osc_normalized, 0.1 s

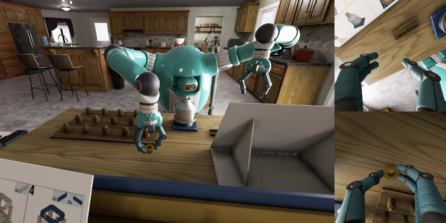R 624 -175 61, 1 -1 -100, 23 -97 2, 26, tips 0 -22 145, 12 21 146, -12 21 146. L 421 265 205, 1 0 -100, -65 -76 0, 52, tips 0 35 146, 12 -34 147, -12 -34 147. Base. Camera 1097 -114 423, -91 0 -42, 0 100 0

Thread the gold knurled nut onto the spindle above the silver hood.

[-0.049, 0.030, 0.035, -0.004, -0.004, 0.124, 0.83, 0.000, 0.000, 0.000, 0.000, 0.000, 0.000, 0.000, 0.000, 0.000, 0.000, 0.000, 0.000, 0.000, 0.000, 0.000, 0.16, 0.000, 0.000, 0.000, 0.000, 0.000, 0.000, 0.000, 0.000, 0.000, 0.000, 0.000, 0.000]
